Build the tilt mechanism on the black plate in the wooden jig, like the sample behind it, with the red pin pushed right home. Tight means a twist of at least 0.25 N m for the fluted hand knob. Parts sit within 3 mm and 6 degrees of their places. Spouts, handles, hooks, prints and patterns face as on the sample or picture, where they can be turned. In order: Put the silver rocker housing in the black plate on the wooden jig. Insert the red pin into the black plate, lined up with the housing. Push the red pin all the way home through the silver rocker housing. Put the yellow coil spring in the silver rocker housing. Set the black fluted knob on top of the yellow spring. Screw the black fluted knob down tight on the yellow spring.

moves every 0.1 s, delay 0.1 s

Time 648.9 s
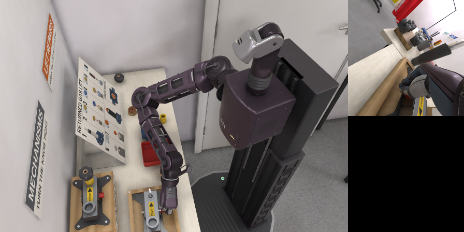C552 R494785367476597496516500401000t513537604i521543606m506545606r492535551l482533546e473728451

R485501498
R483501497
R498501499500500500500
R498501500500501501500
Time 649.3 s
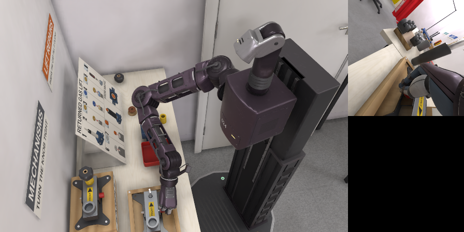C552 R494785367476597496517500401000t513537604i521543606m506545606r492535551l482533546e473727451

hold
hold
hold
hold
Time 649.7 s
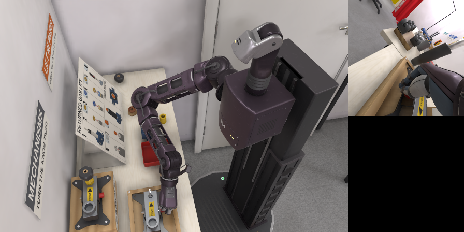C552 R494785367476597496516500401000t513537604i521542606m506545606r492535551l482533546e473728451

R504496504501501502500
R511492510t500497500i500502500m500502499r500500501
R514491523500497500500t500486501i501512501m500513500r500500502l500500501
R511492536500493498500t500478500i501519500m500517500
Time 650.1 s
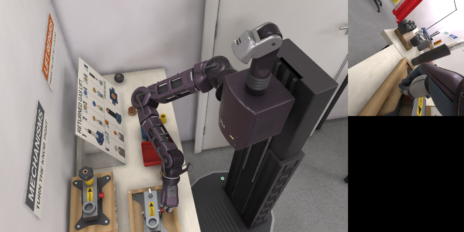C552 R497782371475597496517500401001t513533604i521545606m506547605r492535551l482533547e473728455

R507494547501490497500t500480500i500517500m500518500l500500501
R504495552501489497500i499513499r500500502l500500501
R503496555501488497500l500500501e503469553
R502497556502488497500l500500501
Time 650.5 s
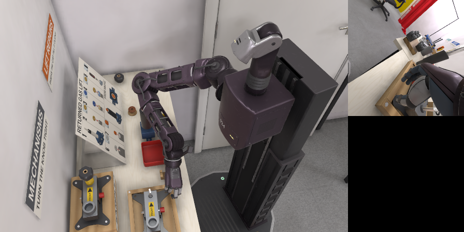C552 R500780392479598493532500405038t513514604i520564605m506565605r492535554l482533548e474719475

R501498556502487497500r500500501l500500501
R501498556503487496500l500500501
R500497557503488496500r500499501
R500497556503488497500l501499501e526468543
